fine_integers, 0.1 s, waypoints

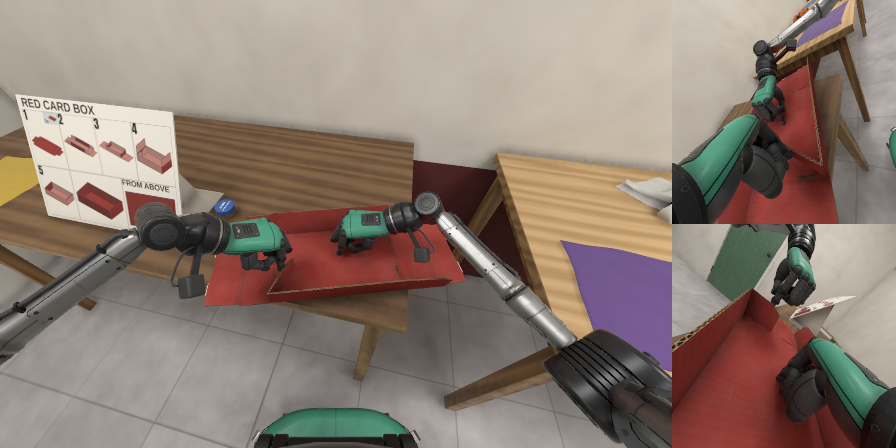R 480 -14 812, 2 39 -92, 5 92 39, 0, tips 21 44 80, 17 51 125, 6 43 75, -10 40 66, -23 39 60. L 403 115 871, 7 -14 -99, -44 89 -15, 0, tips 21 -44 80, 17 -49 125, 6 -43 74, -10 -40 66, -22 -39 60. Base. Head 0 42. Camera 130 0 1306, 66 0 -75, 0 -100 0
47993,-1420,81240,829,30637,6209,0,2060,4376,8032,1672,5080,12531,577,4322,7462,-959,3992,6622,-2255,3897,5953,40274,11485,87053,-7037,30196,-2353,0,2061,-4436,8005,1704,-4861,12479,612,-4332,7446,-997,-4011,6611,-2235,-3918,5969,0,0,0,-8,7337

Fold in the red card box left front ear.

47791,-1457,80186,802,30753,5993,0,2059,4387,8015,1669,5269,12527,578,4322,7563,-960,3984,6621,-2236,3887,6025,40379,11574,86973,-7035,30207,-2366,0,2126,-4473,8056,1666,-4955,12514,615,-4310,7464,-997,-4030,6604,-2230,-3920,5961,9,2,1,-34,7337
